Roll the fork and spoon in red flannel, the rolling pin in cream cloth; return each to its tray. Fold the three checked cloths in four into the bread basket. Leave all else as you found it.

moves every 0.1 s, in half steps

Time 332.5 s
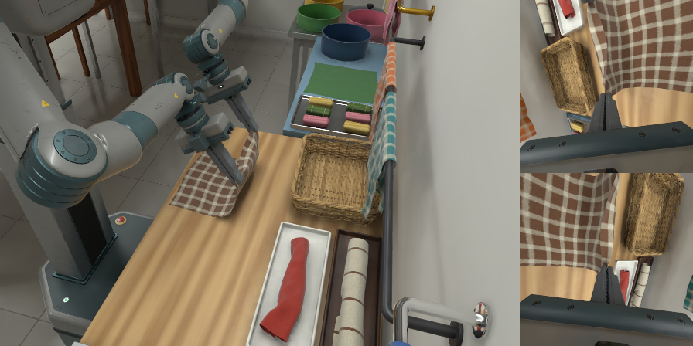C542 R492669430552584487582446479002e429596361 L501666481552585486418553521002e484598572

R436512516497500492500e480528504 L446510515499500492500
R426516519497500490500e475536508 L438514518497500488500
R426522521497500488500e473542512 L436518518497500488500
R432528520497500488500 L438526518497500488500
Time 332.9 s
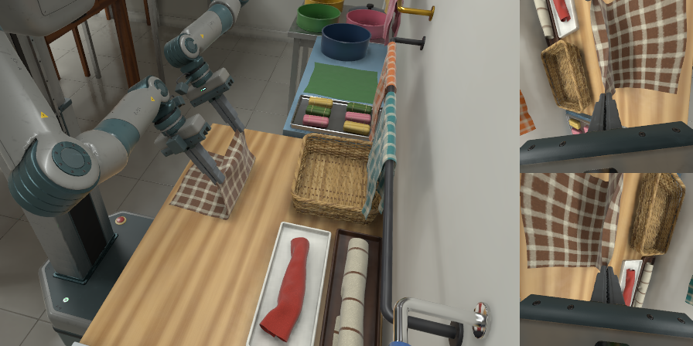C542 R479672434558581485578441480002e425602361 L490669484557580485422559520002e479604574

R438536518497500488500 L438536518497500488500
R442542517497500488500 L438544518497500488500e462544503
R444544515495500488500 L440548519497500486500e460544502
R446544515497500488500 L442550517497500488500e458542502
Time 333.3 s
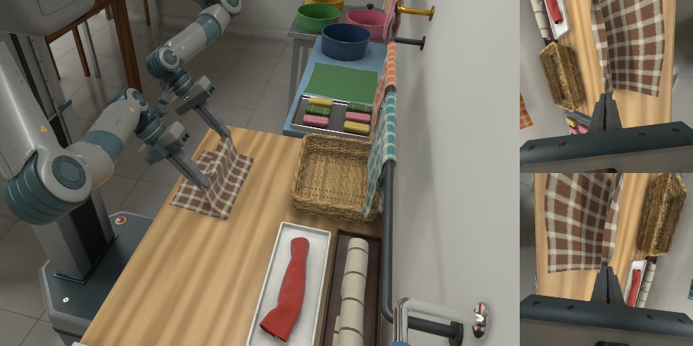C542 R469680436563576484573435481002e419611364 L480677487564575484427566519002e473612574

R448544515497500488500 L444552515497500488500e456544502
R449544513497500488500 L448552515497500490500e458540502
R453542512497500490500 L453550514497500490500e460538500
R457540512497500490500 L457548514497500492500e462534501
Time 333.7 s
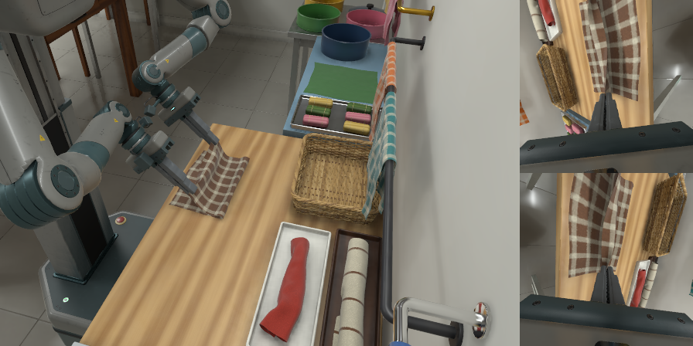C542 R461687439568571483569430482002e412618368 L472686489568571482431571518002e465620574

R461538511 L461544511497500492500e466530499
R465532509499500494500 L465542509e470524497
R471526507 L471534507498500496500
R477520506 L477526506
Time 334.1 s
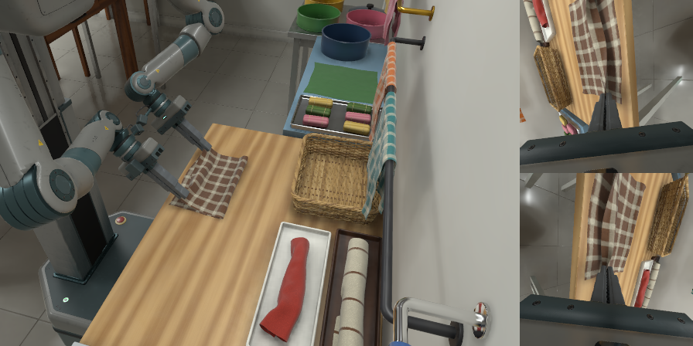C542 R455693440571568482566427483002e408623371 L466693491571568481434573517002e459624574

R486512505500500498500 L486516505
hold
hold
L498498500
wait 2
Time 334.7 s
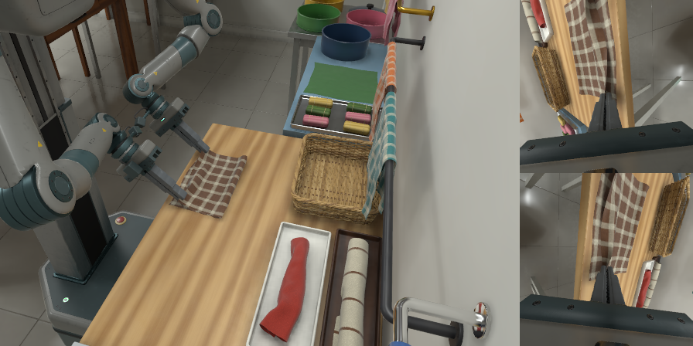C542 R454694440571568482566427483002e407624372 L465695491571568481434573517002e458625574

hold
R504490498500500500512 L502496500500500498510
R508482497500500500521 L506492499500500498514
R508476497 L506490499
R506480499500500500505 L504490498500500500500
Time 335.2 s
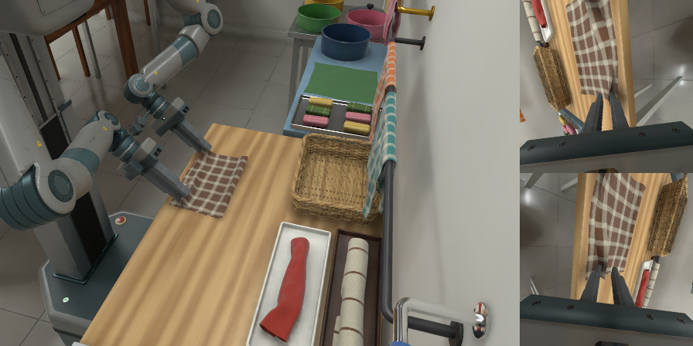C542 R455692440571568482566427483023e407623371 L466694491571568481434574517016e458625574

R502484498 L500492500
R498490500 L498492502500500500504
R492494503 L492492503
R484498505 L486488503
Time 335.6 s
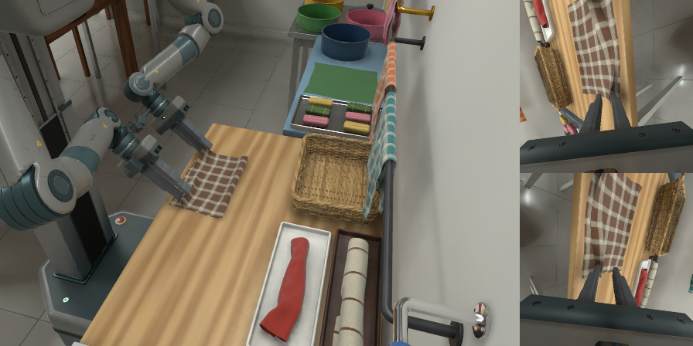C542 R456690440571568482566427483028e408623370 L466693491571568481434573517020e458625574

R473500508e497508508 L480486504
R467500509500500500503 L475482506500500500505
R463498511 L471480507500500502500
R461498511500500502500 L471478509
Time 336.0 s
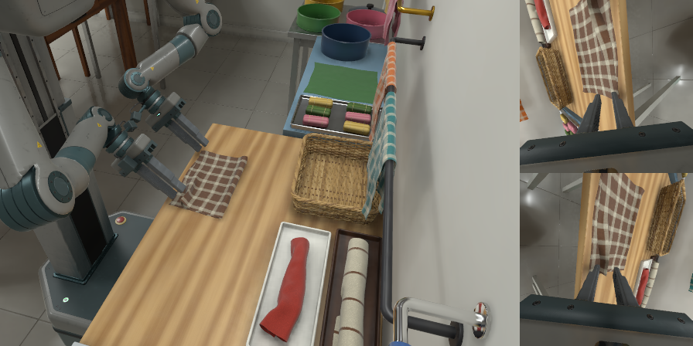C542 R451690441571568482566427483031e406624371 L462690492571568481434573517025e457626575

R463498511502500504500 L471478507502500504500e500498500
R467498509501500506500 L475480506502500504500
R477498506 L484486505502500504500
hold
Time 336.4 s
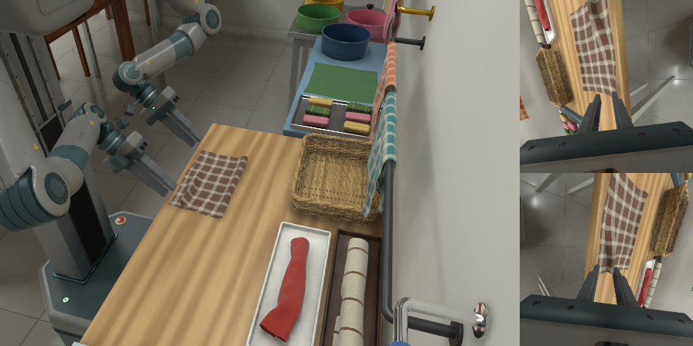C542 R445690443569570483568429482031e404626372 L458687493569570482432571518025e457626575

L496498502
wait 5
R498498502
hold
hold
R504496498501496506503 L502498500501496506504
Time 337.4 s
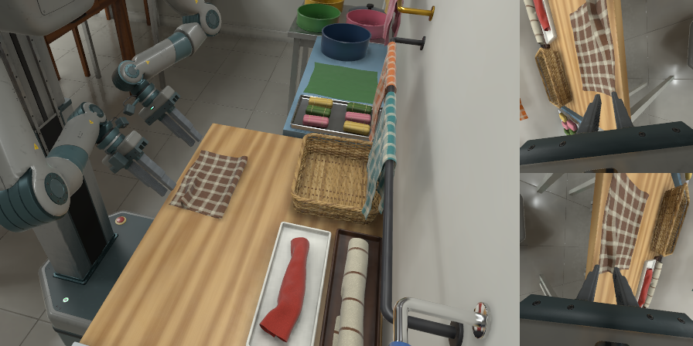C542 R445690443569570483568429482031e404626372 L458687493569570482432571518025e457626575

R510492497501492512506 L506496499501492512508
R518488496502488520500 L510492497502488520500
R522488496502484524503 L512492495502484524504
R526486496504482526500e548444462 L515492493504480526500
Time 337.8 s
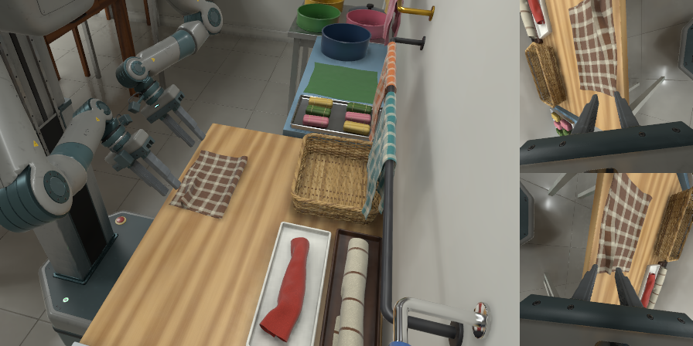C542 R447689442562577487576436486040e408621368 L459686493562577487424563514037e458625575

R528484497503478528503 L515492493503478528504
R529482495503476530500 L513490491503476530500
R529482493501474532500 L513490493501476532504
R531484493501474532500 L511490491501474532500
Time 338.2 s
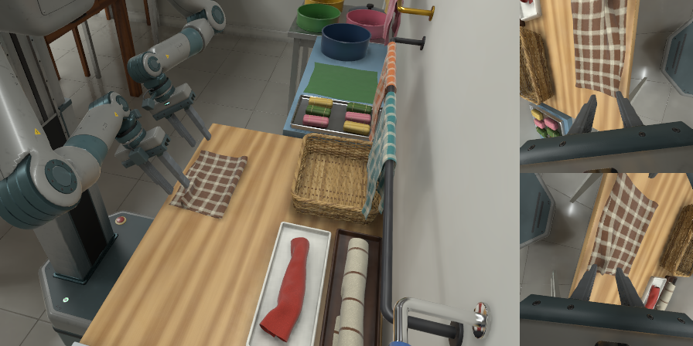C542 R452687442551586495586449495043e417610362 L462685491551586495414551505045e461624572

R533484493501472532504 L509492491501472530500e518492484
R533486493501472530500 L505492490499472528500
R533486493499472528500 L503494490500472526503
R531490493500472524500 L501494490498472524500
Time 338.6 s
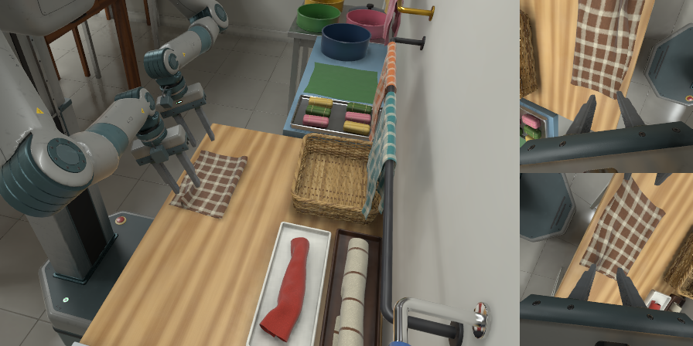C542 R459684440532595503594468512047e425597358 L464684490532595503406532488048e463623570

R533492493498472520500 L499496492498472520500
R533496495499472516500 L497498492497472516500
R534496497497472514500 L493500491497472514500
R536498497495470514500 L491500489495470514500
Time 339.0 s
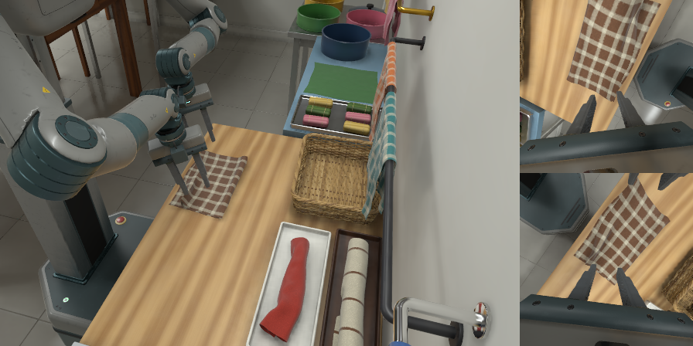C542 R465684439521598506593478528047e432588357 L463684488521598506406522472048e462624567

R540500500493470513500 L491500487495468514500
R544500504493468513500 L491500487493468511500
R544500506493468513500 L491502487493468511500
R543500510493466511500e555464541 L491502485493468511500
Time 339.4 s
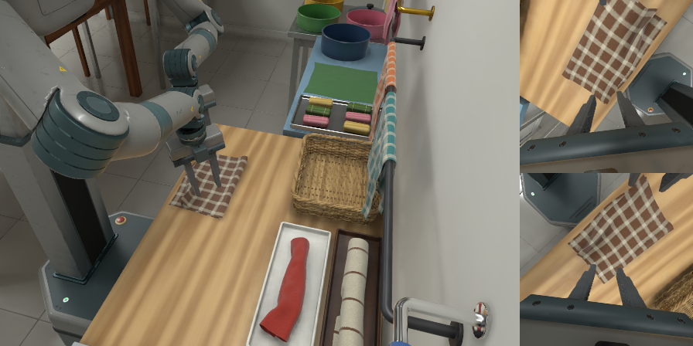C542 R472684439512599505588487546047e441581362 L462684485512599505412513454048e459627566

R543500512493466511500e552468545 L491502483493466511500
R539502514493466509500e550474549 L490502481493466509500
R535502515493466509500 L490504479493466509500
R530502519493466507500 L490504477493466507500
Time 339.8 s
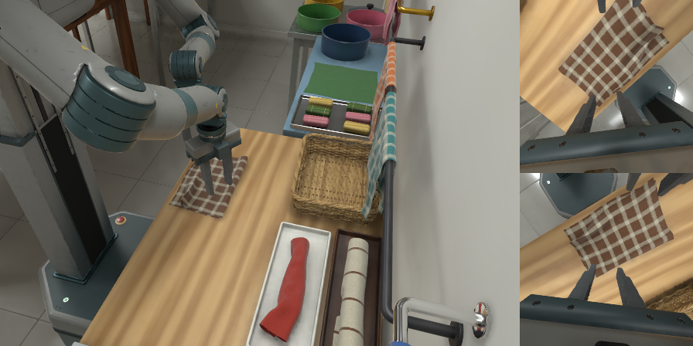C542 R479684441505600503578494562047e449576370 L461685483505600503421506439048e455630564

R524502520493466507500 L490504477493464507500
R518504524495466506500 L490504475493464505500
R511506529498464504500 L488506473496464504500
R509512537500462504500 L487512467496462502500
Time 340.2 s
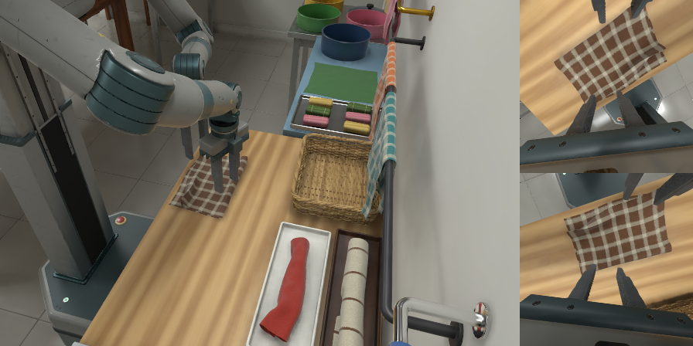C542 R483685444500600500564499577047e455575377 L460686478500600500436500423048e451634561

R508518541500460504503 L484516460496460498500
R508522547502460504500 L484522456498460496500
R506524547502460502500 L484524454498462496500
R504522543502466502500 L485522461498466496500e474518459
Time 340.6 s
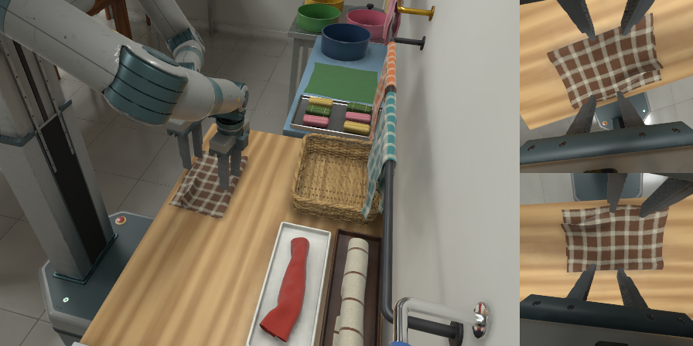C542 R485689453497600501541501591050e458577386 L457689471501600499458500409048e444638554

R505518535502474500500 L487518469498474496500
R502510522502484500500 L492510481500484496500
L495504491
hold
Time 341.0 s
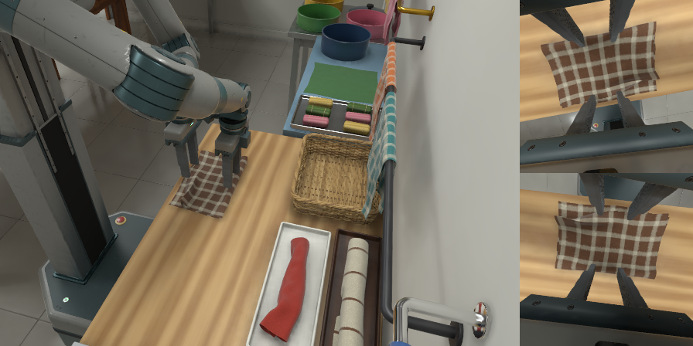C542 R486692457497600501530500595050e460579390 L456692466504600499470500405048e441640550

hold
hold
R498504502500500498500 L500504500
R496512502 L504512500500500502500
R492518501498500496500 L506520499500500504500
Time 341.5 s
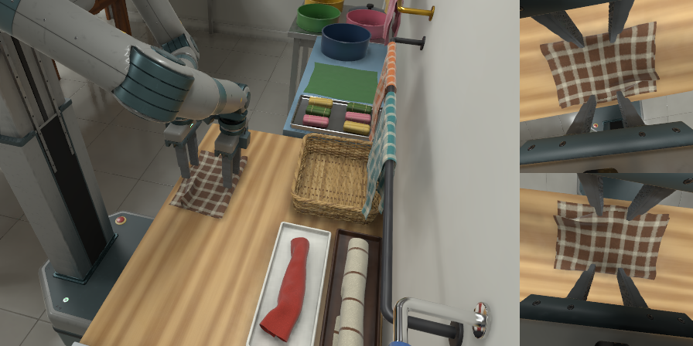C542 R485693457497600501530500595050e460580390 L456693466503600499470500405048e441640549

R492522501 L508522497500500504500
R492520503498500496500 L506520497502500504500
R494518501498500496500 L506516499
R496510502498500496497 L502510498
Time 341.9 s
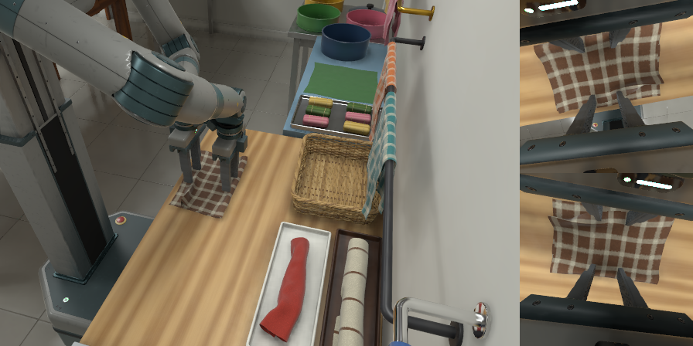C542 R485696458500600500530500596050e459582391 L457697466501600500470500405048e441640549

L500504500
hold
hold
hold
hold
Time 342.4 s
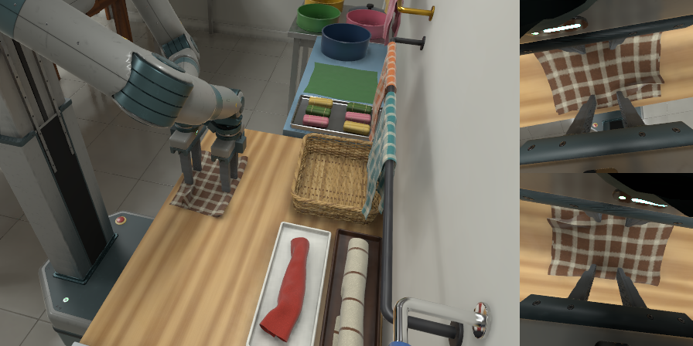C542 R484697458501600500530500595047e459583392 L458697466501600500470500405048e441640549

R498500500500500500503 L498500502
R498504500 L498504502
R498506500500500500497 L498506500
R498506500 L500508500
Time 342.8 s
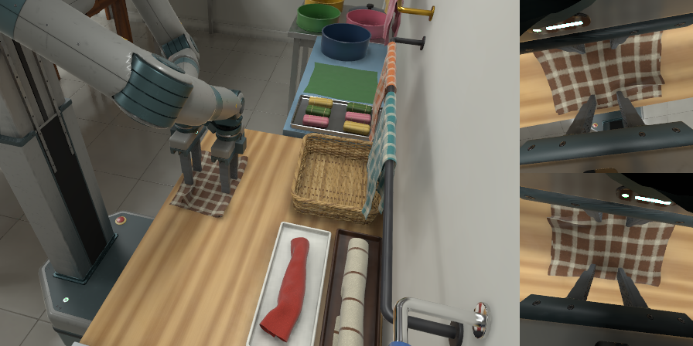C542 R484698458500600500530500595050e459583392 L458698466501600500470500405048e441640549

R498506500 L500508500
hold
R498504500500500500497 L500504500500500500496
hold
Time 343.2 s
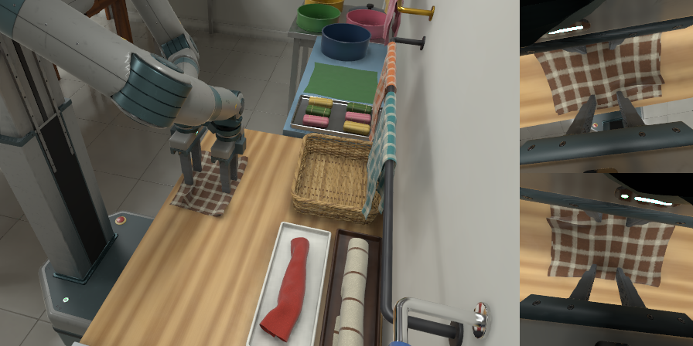C542 R484698458501600500530500596045e459583392 L458698466501600500470500405048e441640548

hold
hold
R498502500500500500494 L498504502500500500495
hold
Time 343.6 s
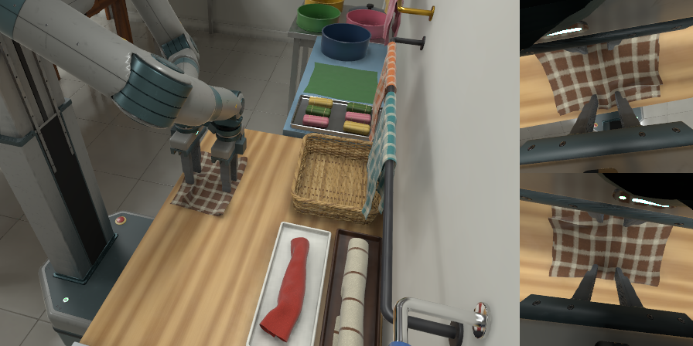C542 R484698458500600500530500596039e459583392 L458698466500600500470500405039e441640548

L498502502
hold
R498504500500500500496 L498504502500500500495
hold
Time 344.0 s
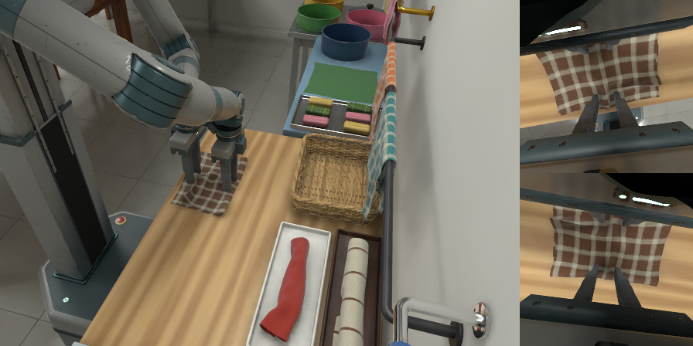C542 R484698458500600500530500596036e459583392 L458698466500600500470500405035e441640548

R498502500
hold
R498502500500500500494 L498504502500500500495
hold
R498504500
